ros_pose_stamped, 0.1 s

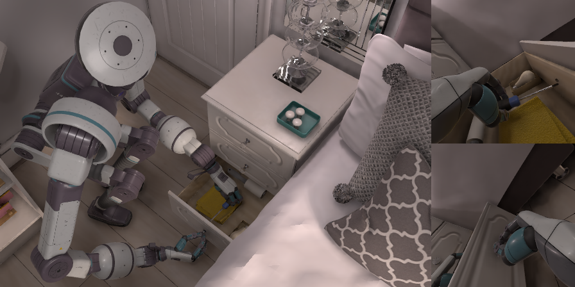R 501 -167 178, 46 89 1, 87 -45 -21, 0, tips 40 54 146, 33 66 152, 7 69 153. L 591 27 197, 23 -11 -97, -88 40 -26, 25, tips 18 -34 153, 33 -77 154, 9 -81 154. Base. Camera 793 -895 2018, -15 55 -82, 97 23 -3
right_pose: {position: {x: 0.5009, y: -0.1666, z: 0.1782}, orientation: {x: -0.636, y: -0.298, z: -0.566, w: 0.432}}
right_gripper: {position: 0.0000}
right_thumb: {thumb_x: 0.0398, thumb_y: 0.0537, thumb_z: 0.1462}
right_index: {index_x: 0.0325, index_y: 0.0661, index_z: 0.1524}
right_middle: {middle_x: 0.0071, middle_y: 0.0690, middle_z: 0.1528}
left_pose: {position: {x: 0.5911, y: 0.0269, z: 0.1968}, orientation: {x: -0.535, y: 0.835, z: -0.110, w: 0.070}}
left_gripper: {position: 0.0246}
left_thumb: {thumb_x: 0.0181, thumb_y: -0.0339, thumb_z: 0.1527}
left_index: {index_x: 0.0328, index_y: -0.0769, index_z: 0.1545}
left_middle: {middle_x: 0.0094, middle_y: -0.0809, middle_z: 0.1542}
base: {forward: 0.0000, left: 0.0000, turn_left: 0.000}

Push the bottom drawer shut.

right_pose: {position: {x: 0.4962, y: -0.1655, z: 0.1773}, orientation: {x: -0.637, y: -0.298, z: -0.563, w: 0.434}}
right_gripper: {position: 0.0006}
right_thumb: {thumb_x: 0.0260, thumb_y: 0.0642, thumb_z: 0.1421}
right_index: {index_x: 0.0302, index_y: 0.0542, index_z: 0.1475}
right_middle: {middle_x: 0.0071, middle_y: 0.0549, middle_z: 0.1460}
left_pose: {position: {x: 0.5882, y: 0.0285, z: 0.2280}, orientation: {x: -0.534, y: 0.837, z: -0.084, w: 0.089}}
left_gripper: {position: 0.0101}
left_thumb: {thumb_x: 0.0212, thumb_y: -0.0717, thumb_z: 0.1380}
left_index: {index_x: 0.0306, index_y: -0.0597, index_z: 0.1485}
left_middle: {middle_x: 0.0083, middle_y: -0.0633, middle_z: 0.1474}
base: {forward: -0.0002, left: 0.0000, turn_left: 0.000}
